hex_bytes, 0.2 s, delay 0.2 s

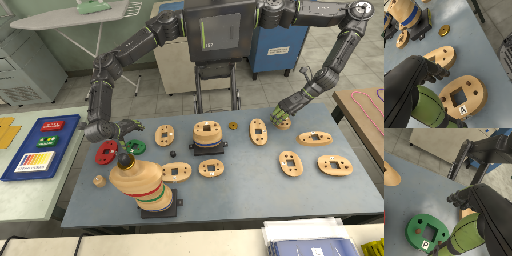R -349 662 490, -1 100 2, 31 -2 95, 92, tips 15 -6 125, 22 101 126, 4 100 125, -12 100 122, -28 101 104. L 335 699 579, -1 100 0, 98 1 20, 86, tips 15 4 124, 21 -96 127, 4 -97 125, -13 -99 122, -28 -99 105. Base. Camera 738, -9 78 61, 99 11 0

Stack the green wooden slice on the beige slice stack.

8008008008008008000AB80080080080080080080080080080080080080080080080080281280080080019F800800800800800800800800800800800800800800800800800800
